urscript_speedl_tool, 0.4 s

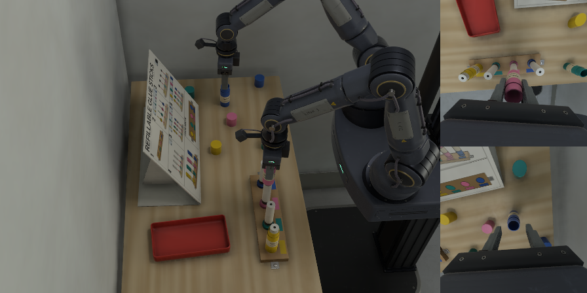R 34 1313 1396, 0 100 0, 7 0 100, 52. L 153 1241 956, 0 100 0, 11 0 99, 33. Base. Camera 1430, 1 77 64, 100 -1 0

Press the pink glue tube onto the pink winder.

speedl(in_tool([0.000, 0.000, 0.000, 0.00, 0.00, 0.00]), a=5) # right
rq_move(134) # right
speedl(in_tool([0.001, 0.000, 0.031, 0.00, 0.00, 0.00]), a=5) # left
rq_move(201) # left
set_base([0.000, 0.000, 0.000])
